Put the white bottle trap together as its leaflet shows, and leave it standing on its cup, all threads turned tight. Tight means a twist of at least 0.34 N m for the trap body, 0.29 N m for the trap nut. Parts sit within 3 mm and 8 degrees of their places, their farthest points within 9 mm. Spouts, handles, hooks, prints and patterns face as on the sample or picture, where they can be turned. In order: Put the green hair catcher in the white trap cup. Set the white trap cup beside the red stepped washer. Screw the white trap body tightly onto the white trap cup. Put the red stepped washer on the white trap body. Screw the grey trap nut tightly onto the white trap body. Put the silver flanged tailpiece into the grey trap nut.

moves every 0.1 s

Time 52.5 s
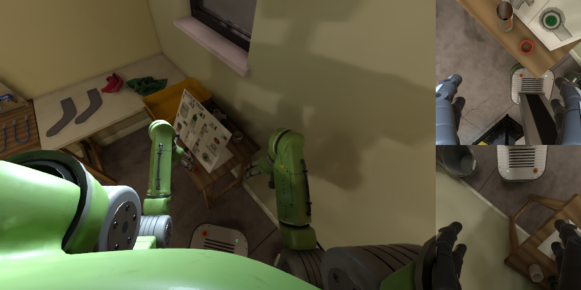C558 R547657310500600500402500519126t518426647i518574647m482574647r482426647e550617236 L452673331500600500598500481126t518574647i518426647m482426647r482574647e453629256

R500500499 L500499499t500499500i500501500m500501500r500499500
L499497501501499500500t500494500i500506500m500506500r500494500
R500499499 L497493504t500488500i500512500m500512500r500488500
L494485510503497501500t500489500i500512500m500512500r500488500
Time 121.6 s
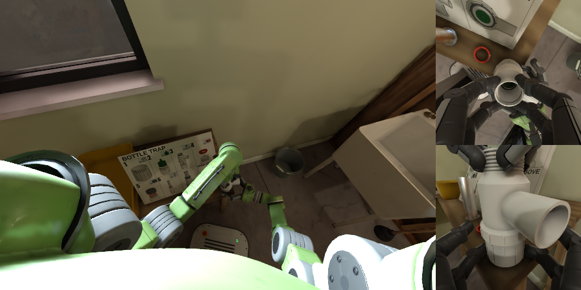C558 R512711317409513540540500592098t519444646i518558646m482527642r482463648e554642247 L511686316501600500575500566018t522516645i518482645m482488644r482515645e458632260

Lt499501500i500500501m500499500r500501500
L500497499500501500500t499502500i500499500m500498500
Lt499502500m500498500r500501500
L500497499t499502500i500500499m500498500r500501500
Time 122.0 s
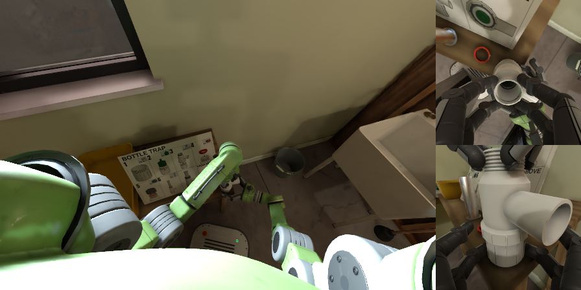C558 R512711317409514539539500592098t519444646i518558646m482527643r482464648e554642248 L511686316500600500575500566025t523519646i518478646m482485645r482517645e458632260

L499497499501500500500t499505500i500497499m500493500r500506500
L499492499t498509500i500494499m500487500r500510500
L499487499500499500500t497509501i500493500m500485501r500509501
L497478499500495500500t497504501i500496501r500506501
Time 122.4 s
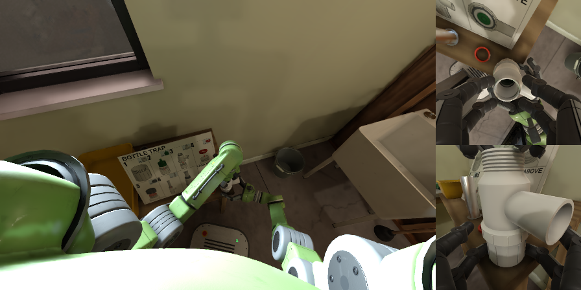C558 R512711317408514538538500593098t519444646i518558646m482529644r482465647e554642248 L511683317501600501575499566039t520528646i518472646m482474646r482525646e458631261

L491472497500490500500i500499501m500497501r500503501
L476479493499487501500
L462492490499486501500m500502500
L459506489500485500500r500501500
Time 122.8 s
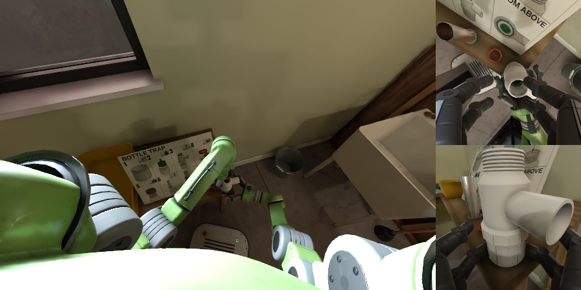C558 R512711317408514537538499593098t519444646i518558646m482529644r482465647e554642248 L502675314500600500562500578041t518528647i518471647m482470646r482528646e454628256

L464517491500484500500m500501500
L477527494500486500500
L489533497500487501500
L496536499500488501500
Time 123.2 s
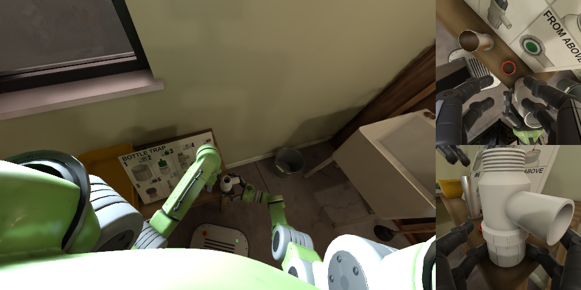C558 R512711317408514537538499593098t519444646i518558646m482529644r482465647e555642249 L492685312500600500545499589041t518528647i518471647m482471646r482528646e449630249

L499536500500489500500
L500536499500490500500
L500534499501490500500
L500526499501492500500
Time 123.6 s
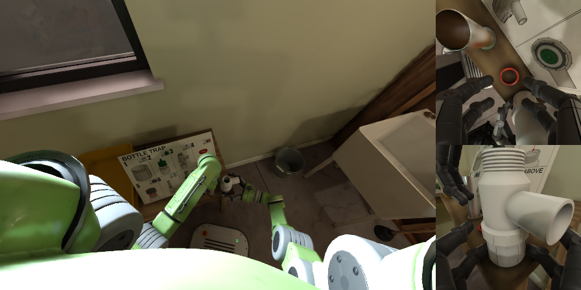C558 R512711317408514537538499593098t519444646i518558646m482529644r482465647e554642248 L492698312500600500532500595041t518528647i518471647m482471646r482528646e449634248

L500517499500495500500
L500508500
hold
hold
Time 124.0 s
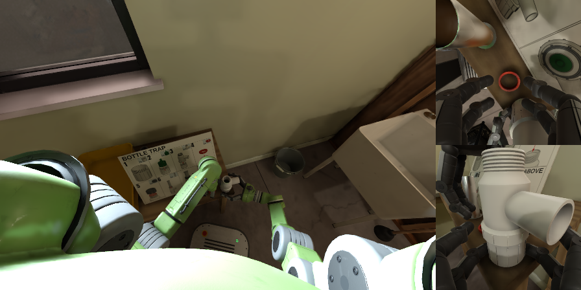C558 R512711317408514537538499593098t519444646i518558646m482529644r482465647e554642248 L492705312500600500526500597041t518528647i518471647m482471646r482528646e449635249

hold
Re503493508 L500504499e500494499
L500511499501500499500e500496500
L500517500e500500500
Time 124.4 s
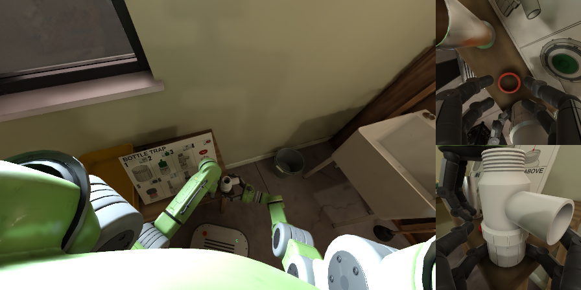C558 R512713317408514537538499593098t519444646i518558646m482529644r482465647e555641251 L492709312500600500526499597041t518528647i518471647m482471646r482528646e449635249

Re500500499 L500520499e501506501
L500516499
L500512499
L500507500
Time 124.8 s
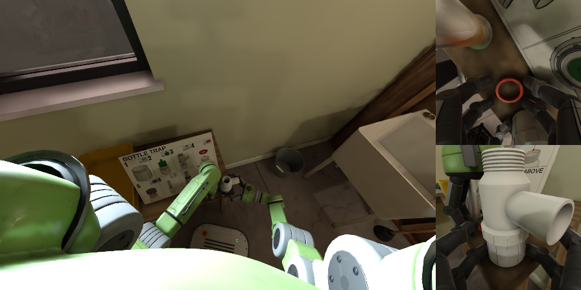C558 R512712317408514537538499593098t519444646i518558646m482529644r482465647e555641251 L492716312501600501526499597041t518528647i518471647m482471646r482528646e449637249

hold
hold
Lt500497500i500503500m500502500r500498500
Lt500495500i500505500m500505500r500495500
Lt500495500
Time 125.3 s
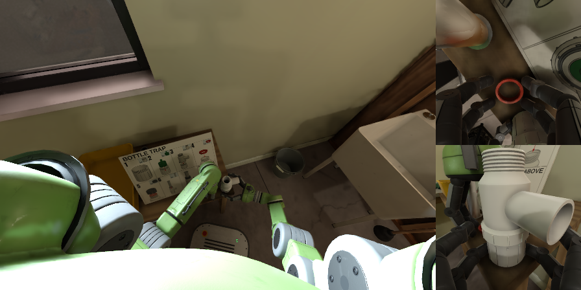C558 R512712317408514537538499593098t519444646i518558646m482529644r482465647e555641251 L492716312501600501526499597036t518525647i518472646m482474646r482526646e449637250

Lt500495500m500504500r500495500
Lt500495500i500505500m500504500r500495500
Lt500495500m500504500r500495500
Lt500495500i500504500m500504500r500495500
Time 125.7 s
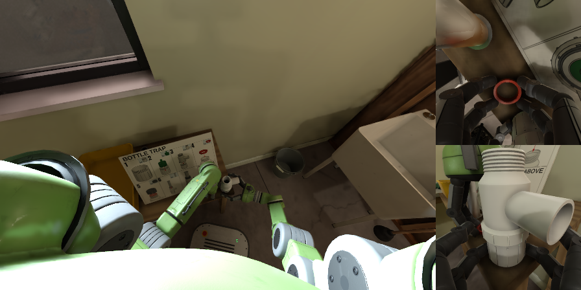C558 R512712317408514537538499593098t519444646i518558646m482529644r482465647e555641251 L492716312501600501526499597027t518519647i518476646m482478646r482520646e449637250

Lt500495500i500504500m500504500r500495500
Lt500501500i500504500m500499500r500495500
Lt500499500i500501500m500501500r500499500
Lt500495498i500505498m500506498r500495498
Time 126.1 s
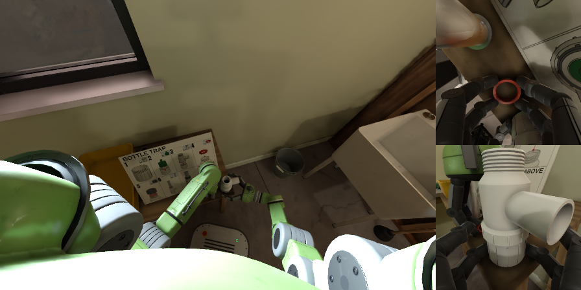C558 R512712317408514537538499593098t519444646i518558646m482529644r482465647e555641251 L492716312501600501526499597024t518518647i518478647m482478647r482518647e449637249

Lt500491497i500510497m500512496r500491496
L500499499t500489496i500513496m500515495r500487495
L500493499500499500500
L500485500500496500500
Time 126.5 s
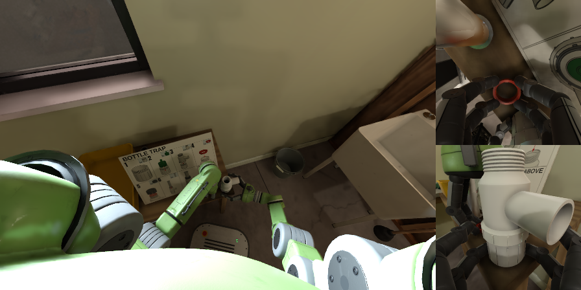C558 R512712317408514537538499593098t519444646i518558646m482529644r482465647e555641250 L492714312501600501525499597020t519515646i518479646m482480646r482516646e449637249

L499471500500487500500
L500458500500477500500r500489496
L500449499500470500500
L501445499500467500500
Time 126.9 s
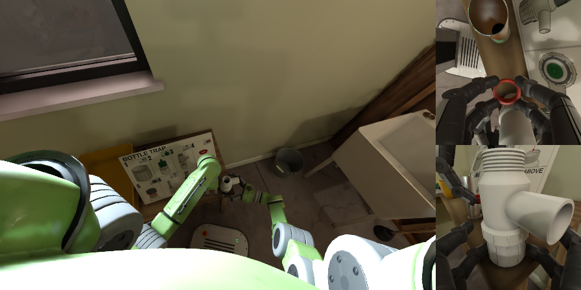C558 R512712317408514537538499593098t519444646i518558646m482529644r482465647e555641251 L492696312501600502491498600020t519515646i518479646m482480646r482516646e448632248

L507446501499465500500
L515450503499464500500
L529460507499464500500
L539472510499464501500
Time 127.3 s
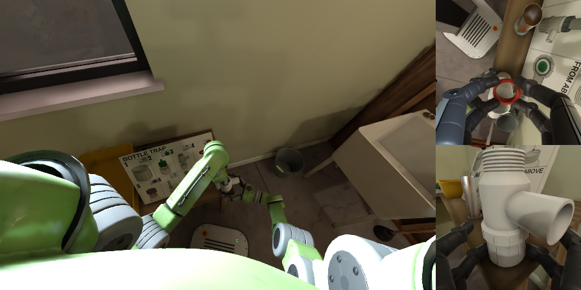C558 R512712317408514537538499593098t519444646i518558646m482529644r482465647e555641251 L501678314500600501443499582020t519515646i518479646m482480646r482516646e451625253

L538489510499467500500
L530503507500470500500
L516511503500478500500
L506512500500486499500
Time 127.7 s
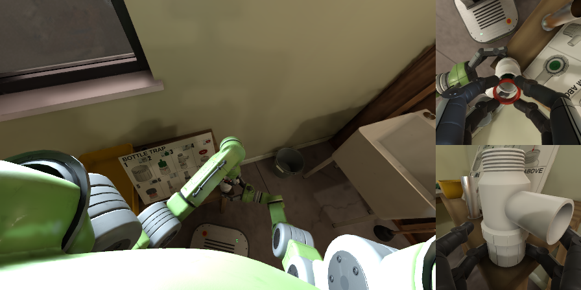C558 R511712317408514537538500593098t519444646i518558646m482529644r482465647e555641250 L511679317499600500417499555020t519515646i518479646m482480646r482516646e458622261

L500509499
hold
hold
hold
hold
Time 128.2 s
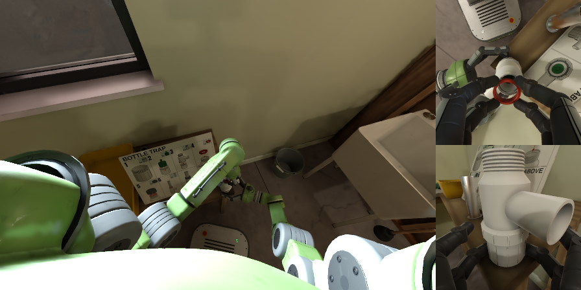C558 R512712317408514537538499593098t519444646i518558646m482529644r482465647e555641250 L511680317500600501415499553020t519515646i518479646m482480646r482516646e458623261

L499501499
L497503499
L496505499
L497505498
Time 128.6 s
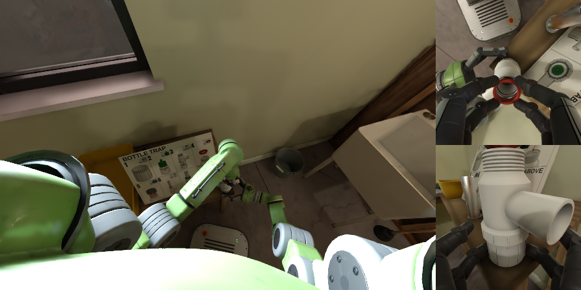C558 R512712317408514537538499593098t519444646i518558646m482529644r482465647e555641250 L510682317500600500415500553020t519515646i518479646m482480646r482516646e458623260

L499505499
L499505499500499500500
L499505499
hold
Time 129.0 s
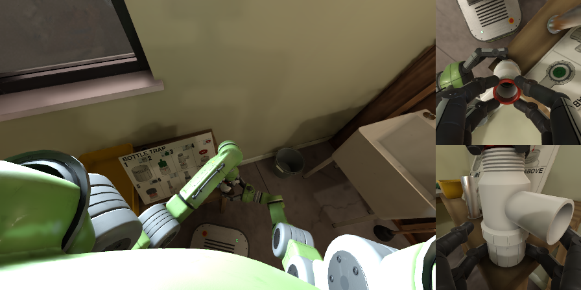C558 R512712317408514537538499593098t519444646i518558646m482529644r482465647e555641250 L510684317500600500415500552020t519515646i518480646m482480646r482516646e458624260

L500501499
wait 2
Lt499493497i501510497m501511497r501491497
Lt500497499i500504499m500505499r500496499
Lt500501500i500499500m500499500r500501500
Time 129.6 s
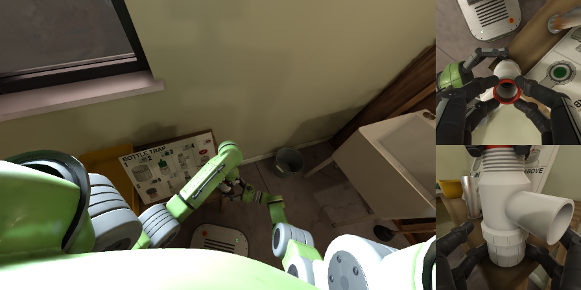C558 R512712317408514537538499593098t519444646i518558646m482529644r482465647e555641250 L510684317500600500415500552021t519516646i518479646m482479646r482516646e458624260

L500499499500499500500t500501500i500499500r500501500
Lt500501500i500498500m500498500r500501500
L500499499500499500500t500502500i500498500m500498500r500502500
L499498499t500505500i500496500m500496500r500505500
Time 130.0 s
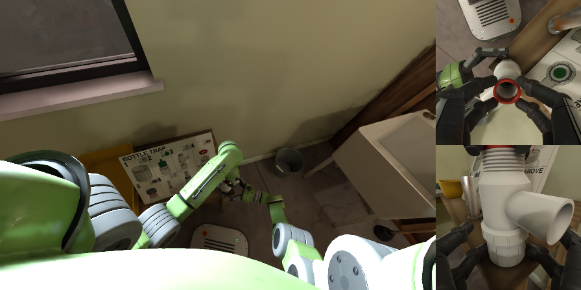C558 R512712317408514537538499593098t519444646i518558646m482529644r482465647e555641250 L510684317500600500414500551025t519518647i518477646m482477646r482518646e458624260

L499497499500499500500t500514500i500490500m500489500r500512500
L500492500t499517500i500485500m500485500r500516500
L500486500i500489500m500489500
L498477499502500500500i500495500m500495500
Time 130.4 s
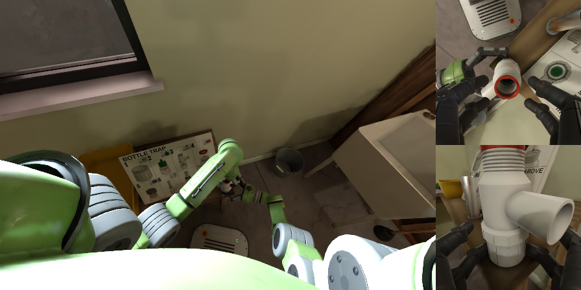C558 R512712317408514537538499593098t519444646i518558646m482529644r482465647e555641250 L510680317500600501413499550056t518535647i518463646m482464646r482534646e458623260

L495470500504499501500
L487464502509496504500i500501500e493492492
L478460506514492505500e489493488
L470460512517488505500e486494486
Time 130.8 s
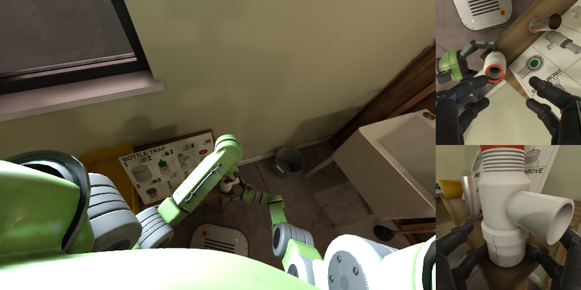C558 R512712317408514537538499593098t519444646i518558646m482529644r482465647e555641251 L503665319495599516410488542057t518536647i518464646m482464646r482535646e454620257

L466463517517484504500e488496487
L463467522516482502500
L462470526514481500500
L461473529513480498500
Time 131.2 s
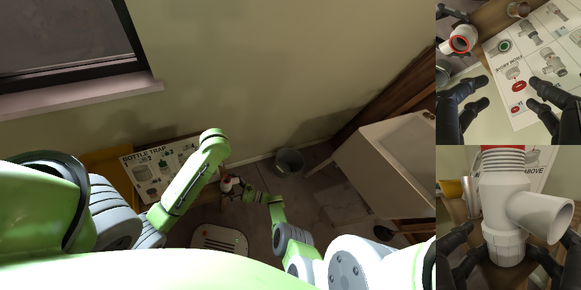C558 R512712317408514537538499593098t519444646i518558646m482529644r482465647e555641251 L488651330487593534403481514056t518536647i518464646m482464646r482536646e451618252

L461475531512478496500
L461477532510477494500
L460479533509477493500
L459482534509476492500
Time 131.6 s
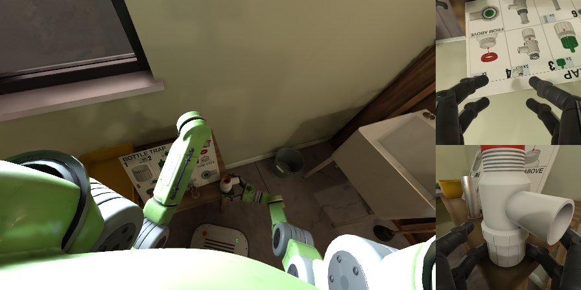C558 R512712317408514537538499593098t519444646i518558646m482529644r482465647e555641251 L471642344483589542402491480056t518536647i518464646m482464646r482536646e452618253

L458485535508476491500
L457489534507475490500
L455494533507475490500
L453500532506475489500
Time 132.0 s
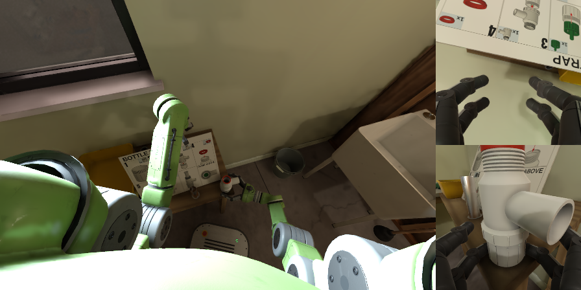C558 R512712317408514537538499593098t519444646i518558646m482529644r482465647e555641251 L453638358481588543416508447056t518536647i518464646m482464646r482536646e454617261

L452506529506474489500
L452512525505474488500
L452519520505475488500
L453526515504475488500
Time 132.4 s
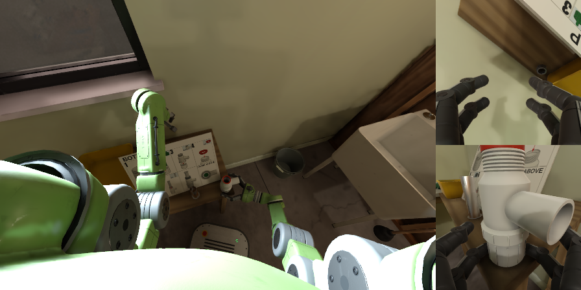C558 R512712317408514537538499593098t519444646i518558646m482529644r482465647e555641250 L433644368481589542443524422056t518536647i518464646m482464646r482536646e452617270

Re500499501 L455532510504475489500e490510512
L457536507503476489500
L459539504501477489500
L461541502500477489500
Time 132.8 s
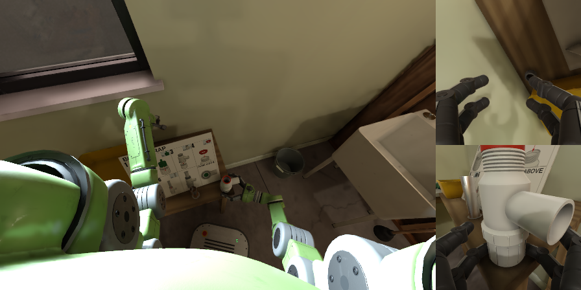C558 R512712317408514537538499593098t519444646i518558646m482529644r482465647e555641251 L418657371482591538473532409056t518536647i518464646m482464646r482536646e448620275

L462542501499478489500
L463544500497479489500
L464544499496481490500
L466545499494482491500
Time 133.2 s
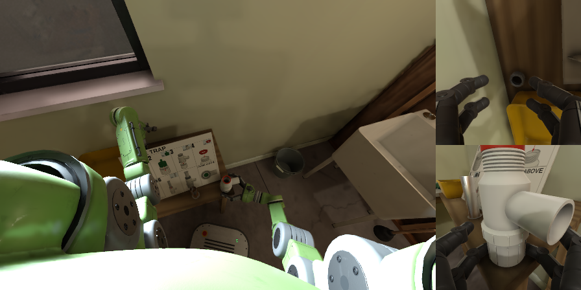C558 R512712317408514537538499593098t519444646i518558646m482529644r482465647e555641250 L402675371486595529506530405056t518536647i518464646m482464646r482536646e442621282

L468544500493484492500
L471540501492487493500
L476537501492490494500
L482532501493494495500
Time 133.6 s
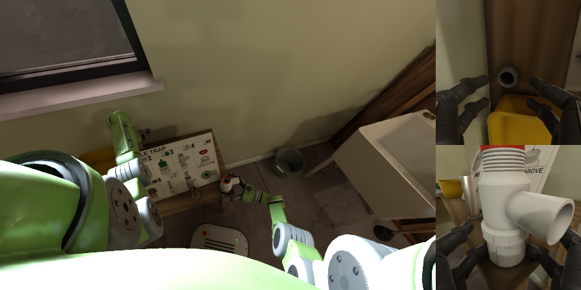C558 R512712316408514537538499593098t519444646i518558646m482529644r482465647e555641250 L390694371493599514528515405056t518536647i518464646m482464646r482536646e432619294

L488529500495497497500
L494522500
L499516499
L501508499
